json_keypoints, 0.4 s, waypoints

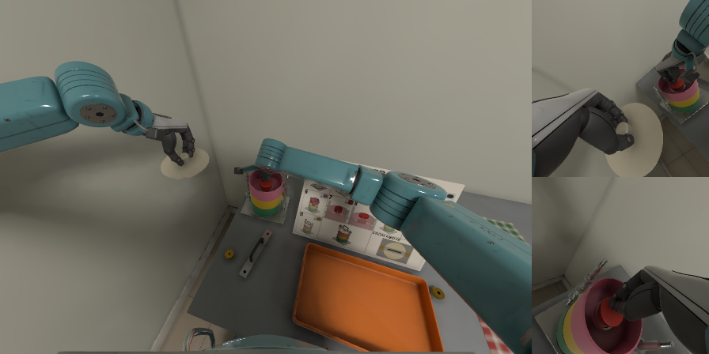R 574 2 164, 2 1 -100, 100 -2 2, 0, tips 14 47 122, 25 47 124, 4 49 124. L 500 217 327, 0 0 -100, -97 26 0, 20, tips 15 -28 124, 21 -63 125, 3 -63 125. Base. Head 0 46. Camera 134 0 629, 69 0 -72, 0 -100 0
{"right": {"points": [571.9, 0.8, 283.6, 564.2, 2.0, 163.5, 584.2, 1.6, 163.9], "thumb": [14.3, 46.8, 122.3], "index": [24.6, 46.7, 124.3], "middle": [3.9, 48.7, 124.3]}, "left": {"points": [499.9, 216.5, 447.4, 480.5, 222.2, 327.4, 519.3, 211.8, 327.4], "thumb": [15.1, -27.7, 124.2], "index": [21.0, -63.1, 125.1], "middle": [3.3, -62.7, 125.1]}, "base": [0.0, 0.0, 0.000], "head": [0.001, 0.803]}

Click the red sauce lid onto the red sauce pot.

{"right": {"points": [571.6, 0.5, 288.9, 563.6, 1.6, 168.8, 583.6, 1.3, 169.1], "thumb": [14.3, 43.8, 122.3], "index": [22.6, 49.7, 125.3], "middle": [2.9, 50.7, 125.3]}, "left": {"points": [500.1, 216.6, 447.3, 487.9, 220.3, 327.4, 512.2, 213.8, 327.3], "thumb": [15.3, -42.5, 120.2], "index": [20.3, -54.3, 122.9], "middle": [4.1, -55.9, 122.3]}, "base": [0.1, 0.0, 0.000], "head": [0.003, 0.803]}
